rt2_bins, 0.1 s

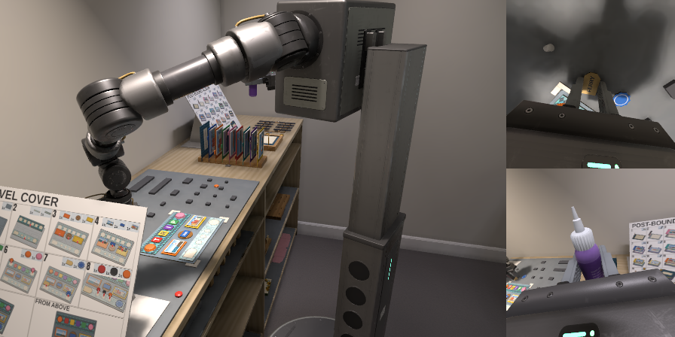R 555 -279 1215, 81 57 -14, 57 -82 0, 32. L 433 471 880, 0 0 -100, 77 -64 0, 27. Base. Camera -383 982 1467, 54 -75 -38, -81 -59 0

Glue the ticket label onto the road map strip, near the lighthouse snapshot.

0 128 128 128 128 128 128 255 124 127 144 128 128 126 201 128 128 128
